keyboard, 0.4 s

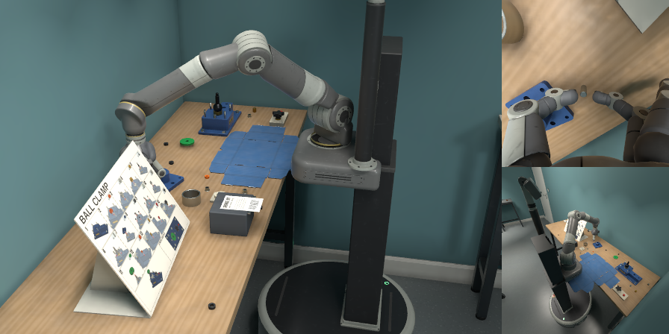R -357 926 1651, 0 100 0, -87 0 -49, 23, tips 0 -24 158, 30 125 157, 0 22 161, -30 125 157. Base. Camera 953, 0 45 89, 100 1 0

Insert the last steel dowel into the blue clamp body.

> w1 x14 thumb 0 7 0 middle 0 -8 0
